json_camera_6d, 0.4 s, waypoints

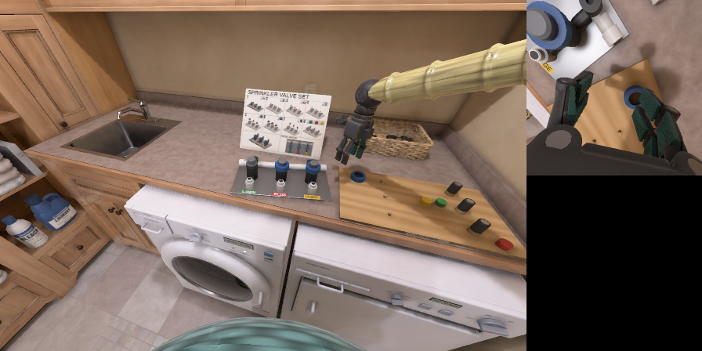R 334 -77 748, 0 77 64, 86 -32 40, 70. Base. Camera 558, 0 -76 -65
{"arm": {"position": [0.334, -0.077, 0.748], "rotation": [-0.511, -0.552, 0.659, 0.859, -0.324, 0.396], "gripper": 0.070}, "base": [0.000, 0.000, 0.000]}

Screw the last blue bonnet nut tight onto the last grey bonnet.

{"arm": {"position": [0.358, -0.073, 0.755], "rotation": [-0.940, -0.220, 0.260, 0.341, -0.604, 0.720], "gripper": 0.070}, "base": [0.000, 0.000, 0.000]}
